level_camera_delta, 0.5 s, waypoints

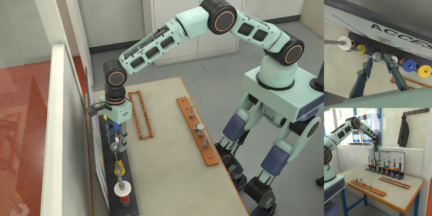R -192 781 693, -10 99 -10, -74 -1 67, 42. Base. Camera 946, -3 67 74, 100 4 0

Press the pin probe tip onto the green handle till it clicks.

R656511605501444499500 B500500500
